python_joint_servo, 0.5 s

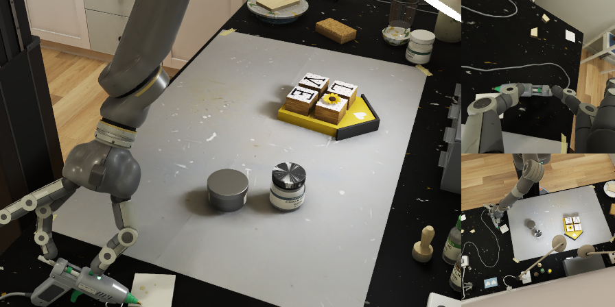R joints 1 69 -39 116 32 -5 119, 362 -433 120, -13 -61 -78, -94 -16 29, 52, tips 0 -39 176, 30 125 157, 0 36 178, -30 125 157. Torso joints 921. Base. Camera 762 -943 782, -23 76 -61, 95 31 2
arm.servo_j([0.020, 1.208, -0.683, 2.033, 0.562, -0.083, 2.073])
arm.gripper.move(0.052)
arm.move_thumb(0.000, -0.039, 0.176)
arm.move_index(0.030, 0.125, 0.157)
arm.move_middle(0.000, 0.036, 0.178)
arm.move_ring(-0.030, 0.125, 0.157)
torso.move(0.921)
base.move(0.000, 0.000, 0.000)

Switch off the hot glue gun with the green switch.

arm.servo_j([0.030, 1.217, -0.673, 2.029, 0.567, -0.098, 2.077])
